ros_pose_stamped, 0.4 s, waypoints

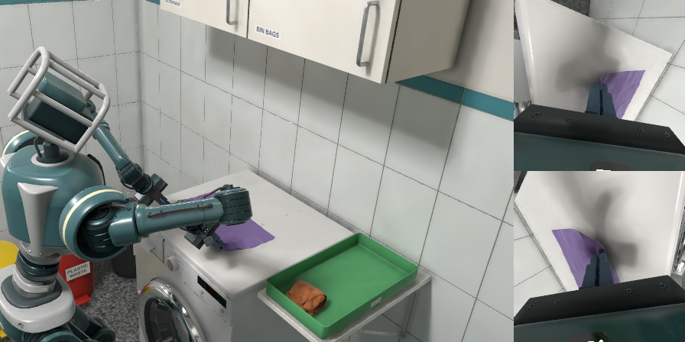R 468 -135 886, 63 0 -78, -78 0 -63, 3. L 464 173 880, 63 1 -78, 78 -2 63, 2. Base. Camera -374 -1211 1854, 60 66 -46, 76 -65 6
right_pose: {position: {x: 0.4676, y: -0.1353, z: 0.8860}, orientation: {x: -0.667, y: 0.665, z: -0.237, w: 0.237}}
right_gripper: {position: 0.0034}
left_pose: {position: {x: 0.4635, y: 0.1726, z: 0.8796}, orientation: {x: 0.671, y: 0.662, z: 0.240, w: 0.231}}
left_gripper: {position: 0.0019}
base: {forward: 0.0000, left: 0.0000, turn_left: 0.000}

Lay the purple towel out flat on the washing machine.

right_pose: {position: {x: 0.4585, y: -0.1355, z: 0.8749}, orientation: {x: -0.667, y: 0.666, z: -0.237, w: 0.237}}
right_gripper: {position: 0.0056}
left_pose: {position: {x: 0.4543, y: 0.1720, z: 0.8683}, orientation: {x: 0.672, y: 0.662, z: 0.240, w: 0.231}}
left_gripper: {position: 0.0000}
